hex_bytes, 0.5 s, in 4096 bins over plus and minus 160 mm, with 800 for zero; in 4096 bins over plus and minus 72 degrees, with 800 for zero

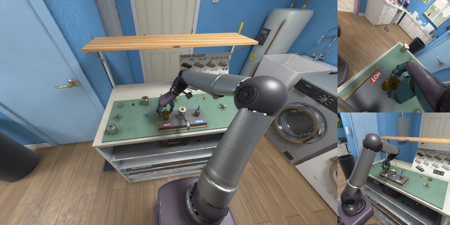R -15 486 466, 0 100 0, -94 0 -33, 33, tips 15 23 124, 24 71 125, 7 72 125, -10 40 63, -21 39 57. Base. Head -7 46. Camera 580, 0 72 70, 100 0 0

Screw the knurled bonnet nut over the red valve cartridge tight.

7F88078007FC7FDDDCD017FE7CA82680381A80B80081980F8018007D37FA8047DE800800800800800
